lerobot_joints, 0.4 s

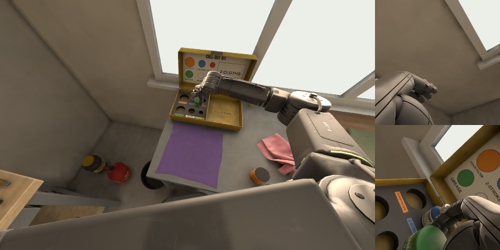R joints 69 39 -81 93 44 -61 53, 605 -143 102, 0 -1 -100, 99 14 0, 43, tips 13 6 105, 20 61 106, 5 61 105, -8 34 48, -18 34 43. L joints 4 137 20 88 130 -73 14, 446 354 565, 0 0 -100, -100 0 0, 81, tips 13 10 103, 18 -89 104, 3 -90 105, -11 -90 102, -24 -88 86. Torso joints 736. Base. Head -9 56. Camera 124 -10 594, 55 -8 -83, -15 -99 0
{"right_j1.pos": 68.9, "right_j2.pos": 39.3, "right_j3.pos": -81.1, "right_j4.pos": 92.7, "right_j5.pos": 44.3, "right_j6.pos": -61.4, "right_j7.pos": 53.2, "right_grip.pos": 53, "right_thumb_x.pos": 12.5, "right_thumb_y.pos": 6.0, "right_thumb_z.pos": 105.0, "right_index_x.pos": 19.9, "right_index_y.pos": 61.1, "right_index_z.pos": 105.7, "right_middle_x.pos": 5.4, "right_middle_y.pos": 61.2, "right_middle_z.pos": 105.1, "right_ring_x.pos": -8.2, "right_ring_y.pos": 34.3, "right_ring_z.pos": 48.0, "right_little_x.pos": -18.0, "right_little_y.pos": 34.5, "right_little_z.pos": 43.3, "left_j1.pos": 4.1, "left_j2.pos": 136.6, "left_j3.pos": 20.4, "left_j4.pos": 88.5, "left_j5.pos": 130.2, "left_j6.pos": -73.0, "left_j7.pos": 14.2, "left_grip.pos": 100, "left_thumb_x.pos": 12.6, "left_thumb_y.pos": 10.4, "left_thumb_z.pos": 103.3, "left_index_x.pos": 17.7, "left_index_y.pos": -89.0, "left_index_z.pos": 104.3, "left_middle_x.pos": 3.3, "left_middle_y.pos": -89.5, "left_middle_z.pos": 105.3, "left_ring_x.pos": -10.5, "left_ring_y.pos": -90.1, "left_ring_z.pos": 102.1, "left_little_x.pos": -23.7, "left_little_y.pos": -87.9, "left_little_z.pos": 85.7, "t1.pos": 736.1, "forward.pos": 0.0, "left.pos": 0.0, "turn_left.pos": 0.0, "pan.pos": -8.5, "tilt.pos": 56.2}

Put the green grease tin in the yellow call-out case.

{"right_j1.pos": 69.0, "right_j2.pos": 23.8, "right_j3.pos": -82.8, "right_j4.pos": 81.1, "right_j5.pos": 40.9, "right_j6.pos": -61.9, "right_j7.pos": 55.8, "right_grip.pos": 35, "right_thumb_x.pos": 14.3, "right_thumb_y.pos": 29.9, "right_thumb_z.pos": 101.9, "right_index_x.pos": 18.2, "right_index_y.pos": 47.5, "right_index_z.pos": 102.6, "right_middle_x.pos": 5.2, "right_middle_y.pos": 50.7, "right_middle_z.pos": 102.0, "right_ring_x.pos": -8.2, "right_ring_y.pos": 34.4, "right_ring_z.pos": 47.7, "right_little_x.pos": -17.7, "right_little_y.pos": 34.5, "right_little_z.pos": 43.2, "left_j1.pos": 4.2, "left_j2.pos": 136.4, "left_j3.pos": 20.3, "left_j4.pos": 88.7, "left_j5.pos": 130.1, "left_j6.pos": -72.9, "left_j7.pos": 14.3, "left_grip.pos": 100, "left_thumb_x.pos": 12.6, "left_thumb_y.pos": 10.4, "left_thumb_z.pos": 103.3, "left_index_x.pos": 17.7, "left_index_y.pos": -89.0, "left_index_z.pos": 104.3, "left_middle_x.pos": 3.3, "left_middle_y.pos": -89.5, "left_middle_z.pos": 105.3, "left_ring_x.pos": -10.5, "left_ring_y.pos": -90.1, "left_ring_z.pos": 102.1, "left_little_x.pos": -23.7, "left_little_y.pos": -87.9, "left_little_z.pos": 85.7, "t1.pos": 737.1, "forward.pos": -0.1, "left.pos": 0.0, "turn_left.pos": 0.0, "pan.pos": -8.5, "tilt.pos": 56.2}
